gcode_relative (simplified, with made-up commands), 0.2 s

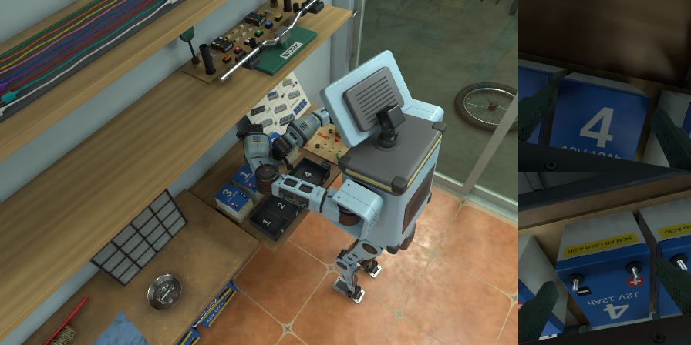R 490 123 127, 38 1 -93, -3 100 0, 103. L 611 125 126, 21 1 -98, 2 -100 0, 103. Base. Camera -284 856 1474, 47 -39 -79, -76 -64 -14

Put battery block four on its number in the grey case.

T1 G91 G1 X-0.9 Y-0.7 Z-9.1 A0.3 B0.1 C0.0 S103.0
T2 G91 G1 X-0.8 Y0.2 Z-8.6 A0.3 B0.5 C0.0 S103.0
